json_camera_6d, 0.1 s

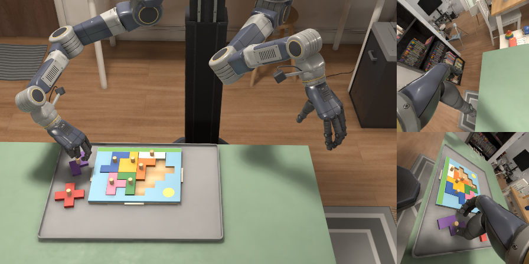R -390 69 1501, -2 70 71, 93 28 -24, 35, tips 15 22 125, 24 72 126, 6 71 125, -10 40 66, -22 39 59. L 311 0 1234, -3 70 71, -58 -59 56, 96, tips 15 12 123, 21 -106 124, 4 -106 125, -13 -107 122, -28 -104 102. Base. Camera 1990, 3 -70 -71
{"right": {"position": [-0.390, 0.069, 1.501], "rotation": [0.365, -0.657, 0.659, 0.931, 0.276, -0.239], "gripper": 0.035, "thumb": [0.015, 0.022, 0.125], "index": [0.024, 0.072, 0.126], "middle": [0.006, 0.071, 0.125], "ring": [-0.010, 0.040, 0.066], "little": [-0.022, 0.039, 0.059]}, "left": {"position": [0.311, 0.000, 1.234], "rotation": [-0.815, 0.395, -0.423, -0.578, -0.594, 0.560], "gripper": 0.096, "thumb": [0.015, 0.012, 0.123], "index": [0.021, -0.106, 0.124], "middle": [0.004, -0.106, 0.125], "ring": [-0.013, -0.107, 0.122], "little": [-0.028, -0.104, 0.102]}, "base": [0.000, 0.000, 0.000]}

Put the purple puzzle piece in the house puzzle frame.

{"right": {"position": [-0.396, 0.072, 1.506], "rotation": [0.371, -0.654, 0.659, 0.928, 0.280, -0.244], "gripper": 0.035, "thumb": [0.015, 0.022, 0.125], "index": [0.024, 0.072, 0.125], "middle": [0.006, 0.071, 0.125], "ring": [-0.010, 0.040, 0.067], "little": [-0.021, 0.039, 0.059]}, "left": {"position": [0.311, 0.000, 1.234], "rotation": [-0.815, 0.395, -0.423, -0.578, -0.594, 0.560], "gripper": 0.096, "thumb": [0.015, 0.012, 0.123], "index": [0.021, -0.106, 0.124], "middle": [0.004, -0.106, 0.125], "ring": [-0.013, -0.107, 0.122], "little": [-0.028, -0.104, 0.102]}, "base": [0.000, 0.000, 0.000]}
